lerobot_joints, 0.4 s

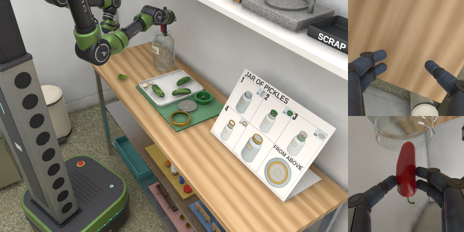R joints -3 1 98 0 -32 -111, 657 -110 262, 59 63 -50, -73 68 0, 27, tips 0 -22 145, 12 22 147, -12 22 147. L joints 0 30 45 12 -113 -8, 559 165 78, 3 -27 -96, -100 3 -4, 60, tips 0 39 145, 12 -38 147, -12 -38 147. Torso joints 767. Base. Camera -541 -1151 934, 60 49 -63, 63 -78 -1
{"right_j1.pos": -2.7, "right_j2.pos": 1.4, "right_j3.pos": 98.1, "right_j4.pos": 0.2, "right_j5.pos": -31.8, "right_j6.pos": -110.9, "right_grip.pos": 21, "right_thumb_x.pos": 0.0, "right_thumb_y.pos": -21.8, "right_thumb_z.pos": 144.9, "right_index_x.pos": 11.5, "right_index_y.pos": 21.9, "right_index_z.pos": 146.6, "right_middle_x.pos": -11.5, "right_middle_y.pos": 22.0, "right_middle_z.pos": 146.7, "left_j1.pos": 0.3, "left_j2.pos": 29.7, "left_j3.pos": 45.3, "left_j4.pos": 11.6, "left_j5.pos": -113.3, "left_j6.pos": -7.5, "left_grip.pos": 48, "left_thumb_x.pos": 0.0, "left_thumb_y.pos": 39.1, "left_thumb_z.pos": 145.4, "left_index_x.pos": 11.5, "left_index_y.pos": -38.1, "left_index_z.pos": 146.8, "left_middle_x.pos": -11.5, "left_middle_y.pos": -38.1, "left_middle_z.pos": 146.8, "t1.pos": 767.2, "forward.pos": 0.0, "left.pos": 0.0, "turn_left.pos": 0.0}

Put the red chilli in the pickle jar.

{"right_j1.pos": -2.6, "right_j2.pos": 1.1, "right_j3.pos": 92.6, "right_j4.pos": 0.3, "right_j5.pos": -26.0, "right_j6.pos": -111.0, "right_grip.pos": 10, "right_thumb_x.pos": 0.0, "right_thumb_y.pos": -15.8, "right_thumb_z.pos": 142.9, "right_index_x.pos": 11.5, "right_index_y.pos": 15.9, "right_index_z.pos": 144.6, "right_middle_x.pos": -11.5, "right_middle_y.pos": 16.0, "right_middle_z.pos": 144.7, "left_j1.pos": 0.3, "left_j2.pos": 29.7, "left_j3.pos": 45.3, "left_j4.pos": 11.6, "left_j5.pos": -113.3, "left_j6.pos": -7.5, "left_grip.pos": 48, "left_thumb_x.pos": 0.0, "left_thumb_y.pos": 39.4, "left_thumb_z.pos": 145.4, "left_index_x.pos": 11.5, "left_index_y.pos": -38.4, "left_index_z.pos": 146.8, "left_middle_x.pos": -11.5, "left_middle_y.pos": -38.4, "left_middle_z.pos": 146.8, "t1.pos": 767.2, "forward.pos": 0.1, "left.pos": -0.1, "turn_left.pos": 0.0}
